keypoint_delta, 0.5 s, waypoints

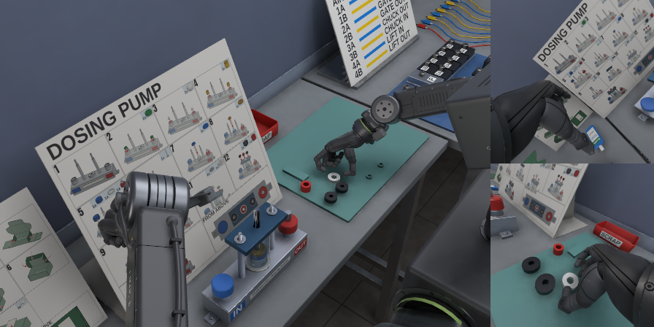R 197 911 989, -13 90 -42, -95 0 30, 25, tips 13 13 90, 13 65 91, 5 37 63, -8 34 55, -18 33 50. L -167 631 535, 0 100 0, 65 0 -76, 60, tips 13 11 103, 13 -87 104, 5 -37 62, -9 -34 56, -18 -33 50. Base. Camera 934, -1 66 75, 100 2 0

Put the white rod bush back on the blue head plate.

R500516500504500499495500502t500500500i500500500m500499500r500500500l500500500 L500500500497500503503500497t500500500i501498500m500500500r500500500l500500500 B500500500
